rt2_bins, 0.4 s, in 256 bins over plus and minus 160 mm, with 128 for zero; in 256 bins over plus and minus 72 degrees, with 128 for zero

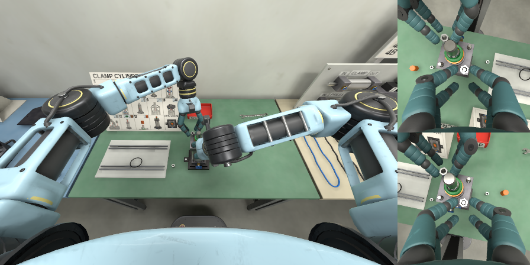R 365 -26 188, 44 9 -89, 20 -98 0, 18, tips 19 -18 131, 19 17 131, -19 18 131, -19 -18 131. L 449 26 187, -45 -9 -89, -20 98 1, 19, tips 18 18 131, 19 -17 131, -19 -17 131, -19 17 131. Base. Head 0 54. Camera 128 0 622, 58 0 -81, 0 -100 0

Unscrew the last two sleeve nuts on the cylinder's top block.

0 127 129 128 128 128 117 234 128 132 128 128 124 128 128 124 128 128 131 128 129 127 128 128 128 118 234 128 123 128 128 131 128 128 132 128 128 124 128 128 128 128 128 128
